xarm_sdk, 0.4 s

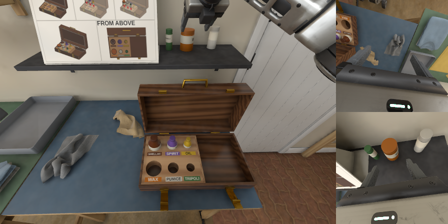R 657 -95 447, 69 10 -71, 14 -99 -1, 76. L 291 385 382, 0 0 -100, -3 100 0, 110. Base. Head 0 45. Camera 121 0 559, 71 0 -71, 0 -100 0
right.set_servo_cartesian([657.3, -94.9, 446.6, -179.5, -44.5, 7.6])
right.set_gripper_position(591)
left.set_servo_cartesian([291.5, 385.4, 382.0, -179.8, 0.0, -178.5])
left.set_gripper_position(850)
base.move(0.0, 0.0, 0.0)
head.move(0.0, 45.1)

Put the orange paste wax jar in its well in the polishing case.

right.set_servo_cartesian([706.7, -88.4, 423.0, -179.5, -45.0, 7.6])
left.set_servo_cartesian([291.4, 385.4, 382.0, -179.8, 0.0, -178.5])
base.move(-0.1, 0.0, 0.0)
head.move(0.1, 45.0)
